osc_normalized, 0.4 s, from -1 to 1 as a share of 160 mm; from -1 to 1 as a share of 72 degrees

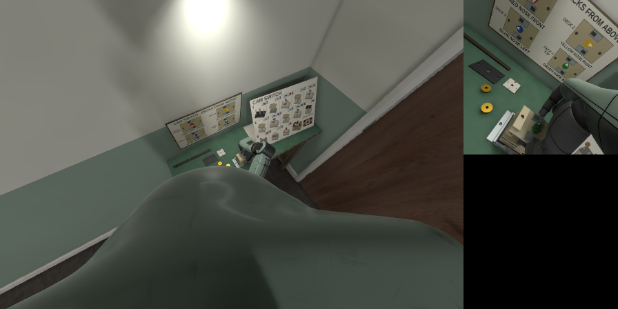R 514 -190 89, 2 0 -100, 96 29 2, 36, tips 19 17 149, 20 91 150, 8 54 75, -14 51 67. Camera 92 -14 965, 44 -10 -89, -22 -98 0

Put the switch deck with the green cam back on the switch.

[0.001, -0.001, -0.099, 0.000, 0.000, 0.000, 0.63, 0.000, 0.000, 0.000, 0.000, 0.000, 0.000, 0.000, 0.000, 0.000, 0.000, 0.000, 0.000]
